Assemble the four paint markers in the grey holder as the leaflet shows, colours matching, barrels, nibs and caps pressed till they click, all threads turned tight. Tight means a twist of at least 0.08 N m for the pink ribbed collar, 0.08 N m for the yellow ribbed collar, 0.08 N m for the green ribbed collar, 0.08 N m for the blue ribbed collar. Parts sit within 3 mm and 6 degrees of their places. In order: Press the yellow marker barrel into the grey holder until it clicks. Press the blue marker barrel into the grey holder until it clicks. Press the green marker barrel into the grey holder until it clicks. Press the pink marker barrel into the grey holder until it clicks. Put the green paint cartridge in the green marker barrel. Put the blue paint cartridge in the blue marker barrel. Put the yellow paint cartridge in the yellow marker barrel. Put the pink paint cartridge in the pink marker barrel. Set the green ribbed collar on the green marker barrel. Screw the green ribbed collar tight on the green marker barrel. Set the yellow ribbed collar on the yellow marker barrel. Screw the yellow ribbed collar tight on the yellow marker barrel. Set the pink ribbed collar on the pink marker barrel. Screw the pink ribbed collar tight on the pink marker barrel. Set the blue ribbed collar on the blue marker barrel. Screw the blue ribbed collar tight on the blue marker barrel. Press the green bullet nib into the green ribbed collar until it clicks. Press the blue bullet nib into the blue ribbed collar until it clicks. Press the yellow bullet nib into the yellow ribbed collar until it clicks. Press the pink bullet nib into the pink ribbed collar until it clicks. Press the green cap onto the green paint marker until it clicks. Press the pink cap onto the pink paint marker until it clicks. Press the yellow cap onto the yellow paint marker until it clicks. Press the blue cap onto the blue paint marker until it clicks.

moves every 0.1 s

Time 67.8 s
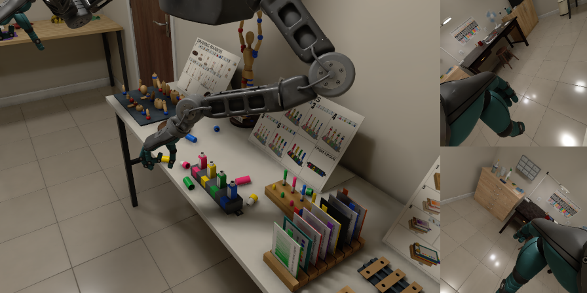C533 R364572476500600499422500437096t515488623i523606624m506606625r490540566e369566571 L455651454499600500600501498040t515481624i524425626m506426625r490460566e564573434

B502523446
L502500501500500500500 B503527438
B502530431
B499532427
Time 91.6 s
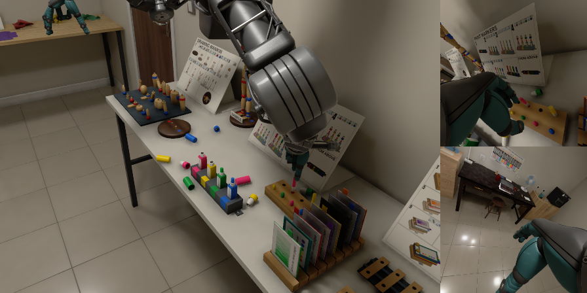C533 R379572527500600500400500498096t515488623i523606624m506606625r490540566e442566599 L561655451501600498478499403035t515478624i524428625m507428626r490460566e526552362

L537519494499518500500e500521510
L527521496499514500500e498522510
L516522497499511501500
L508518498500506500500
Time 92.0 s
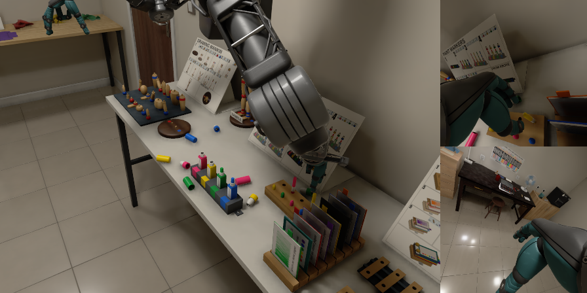C533 R379572527500600500400500498096t515488623i523606624m506606625r490540566e442566599 L573664449498600497456497410035t515478624i524428625m507428626r490460566e527561367

L502513499500503499500
L500507500
hold
L501500500
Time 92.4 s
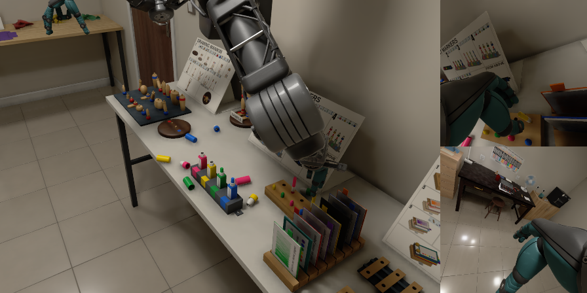C533 R379572527500600500400500498096t515488623i523606624m506606625r490540566e442566599 L574668449499600497454497411035t515478624i524428625m507428626r490460566e526563368

hold
Lt500496500i500505500m500506500
L500504500
L500507500t500496500i500505500m500506500
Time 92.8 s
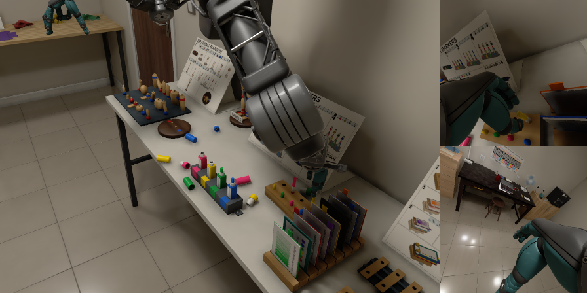C533 R379572527500600500400500498096t515488623i523606624m506606625r490540566e442566599 L574669449499600497454497411027t515475624i524433625m507433626r490460566e526564368

L500510500t500496500i500505500m500506500
L499512500i500505500m500506500
L499511500t500496500i500505500m500506500
L500509501t500496500i500505500m500506499
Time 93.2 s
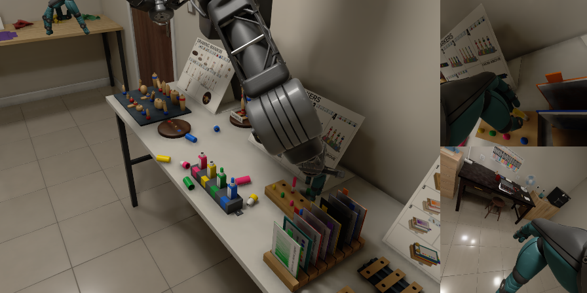C533 R379572527500600500400500498096t515488623i523606624m506606625r490540566e442566599 L574673449499600497454497411016t515471624i524438625m507441626r490460566e526566370

L500505500t500496500i500505500m500506499
Lt499496500i500505500m500506500
Lt499496500i500505500
Lt500496500i500505500m500504500
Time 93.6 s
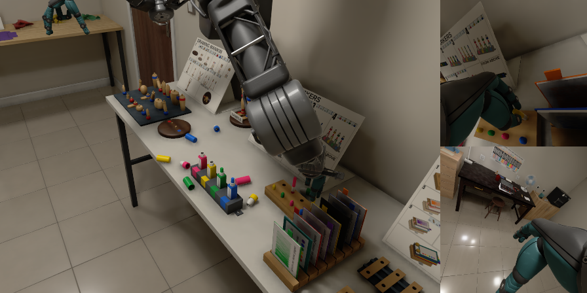C533 R379572527500600500400500498096t515488623i523606624m506606625r490540566e442566599 L574674449499600497454497411005t515466624i524444626m507447626r490460566e526567371

Lt500495500i500506500
Lt500497499i499501499
Lt501493497i499503498m499503498r500500499
Lt501489496i498504497m499505497r500500497
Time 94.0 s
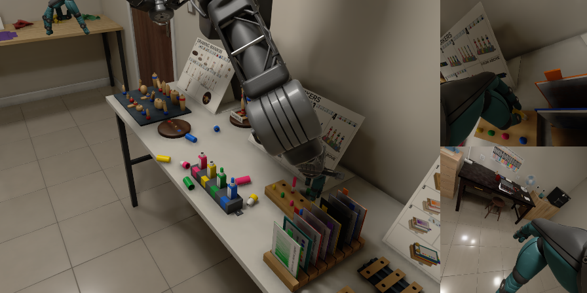C533 R379572527500600500400500498096t515488623i523606624m506606625r490540566e442566599 L574674449499600497454497411002t515464624i524445625m506449625r490460565e526567371

Li499506498
L500499500i498507498m500503499r500500497
L500494500i498508497r500500497
L500487500i498509497m500501500
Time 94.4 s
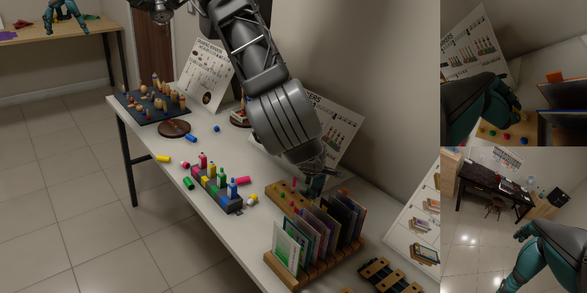C533 R379572527500600500400500498096t515488623i523606624m506606625r490540566e442566599 L574672449499600497454497411000t515463623i524445626m506452624r490460561e526566370

L500481500r500500497
L500477500500499500500
L499475500500498500500t502491498r500499497
L497474501500497500500
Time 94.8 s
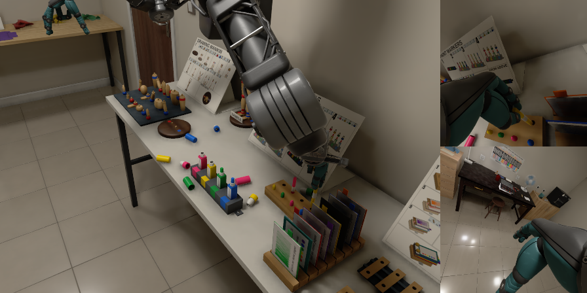C533 R379572527500600500400500498096t515488623i523606624m506606625r490540566e442566599 L573662449500600497456497410000t514463624i525445626m506451624r490459558e526561367

L490475505500492501500
L482477509500486501500t502490497i497509497m500502500r500499499
L472478513500481500500
L462479518500478500500
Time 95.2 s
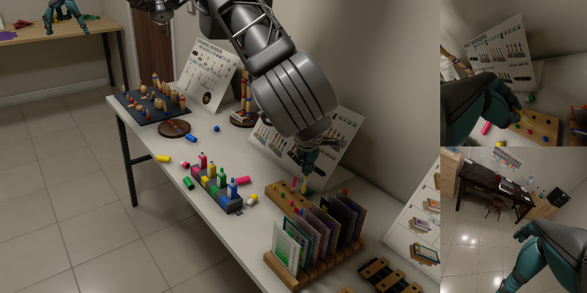C533 R379572527500600500400500498096t515488623i523606624m506606625r490540566e442566599 L564652454500600497477497403000t514462624i524445626m506452625r490458557e527553363

L456481522500476501500i498510496r500499499
L453483523500475501500
L451485523500475501500
L450487524500475501500
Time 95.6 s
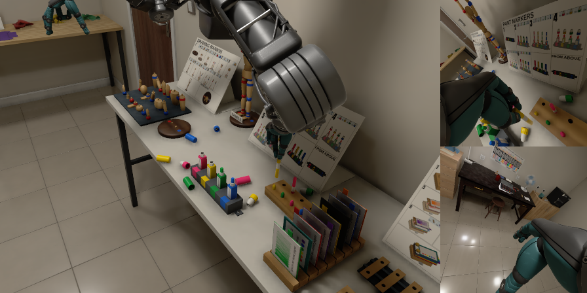C533 R379572527500600500400500498096t515488623i523606624m506606625r490540566e442566599 L543645464501600497515497401000t514462624i525446626m506452625r490457556e529551363

L450489525500474500500e508511509
L450490524500474500500
L449492524500475501500
L450494524500475501500
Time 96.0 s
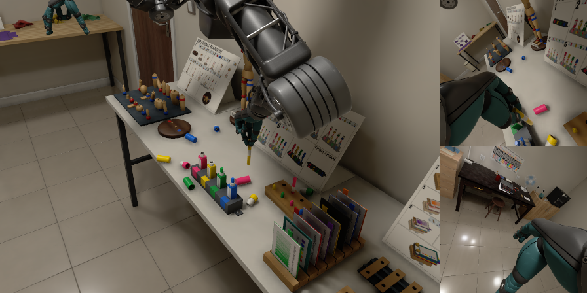C533 R379572527500600500400500498096t515488623i523606624m506606625r490540566e442566599 L521641474502600498551497414000t514462624i525446626m506452625r490457556e534557369

L450497524500474501500
L451499523500474501500
L457503521500476500500
L463506518500478500500
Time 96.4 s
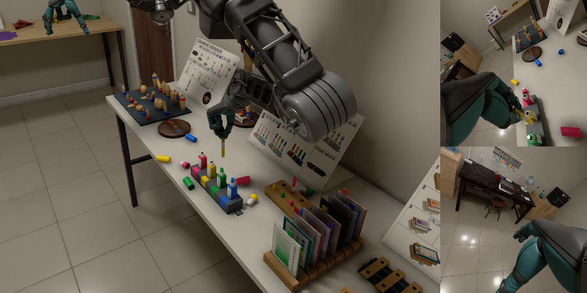C533 R379572527500600500400500498096t515488623i523606624m506606625r490540566e442566599 L501641484503600499580497439000t514462624i525446626m506452625r490457556e543568383

L472511514500482501500
L481514509500486501500i497510496m500500499
L490514504500491500500
L497513501500496500500
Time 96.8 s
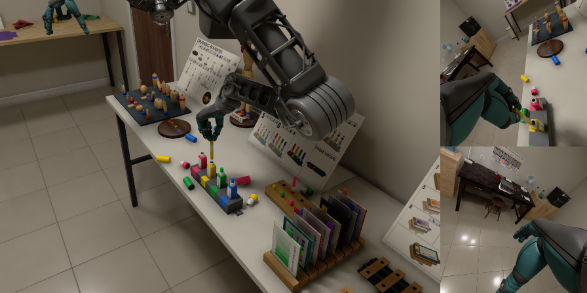C533 R379572527500600500400500498096t515488623i523606624m506606625r490540566e442566599 L494647488503600499589497455000t514462624i524446626m506451624r490457556e548574395

L500508500
Lt503494498i498509497m500499501
hold
hold
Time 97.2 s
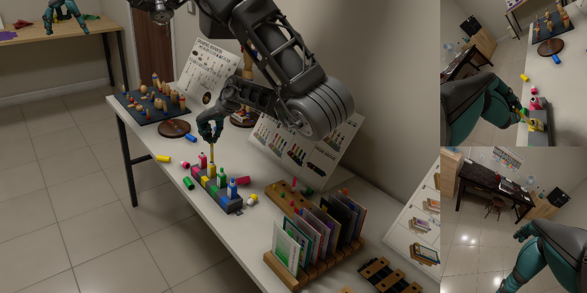C533 R379572527500600500400500498096t515488623i523606624m506606625r490540566e442566599 L494648488503600499589497455000t514463624i525446626m506451625r490457556e548575395

L500501500502500500500
L500502499504500500500
L499502498504500500500
L499502498504500500500e494500491
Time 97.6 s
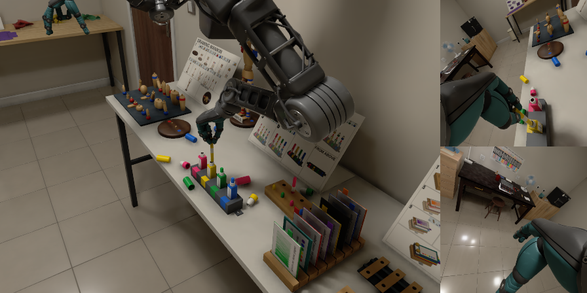C533 R379572527500600500400500498096t515488623i523606624m506606625r490540566e442566599 L494649488503600505589499455000t514463624i525446626m506451625r490457556e547574393

L499504499503500500500
L500506500
L501507501
L500508500
